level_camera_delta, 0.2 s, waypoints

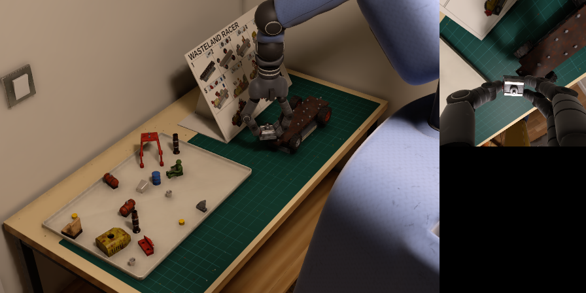R 125 1041 1497, 0 100 -1, 98 0 17, 39, tips 0 -30 176, 15 32 178, -15 31 178. Base. Camera 1151, -1 59 80, 100 1 0

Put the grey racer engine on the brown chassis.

R521498523501461500485t500515495i500489497m500487497 B500500500
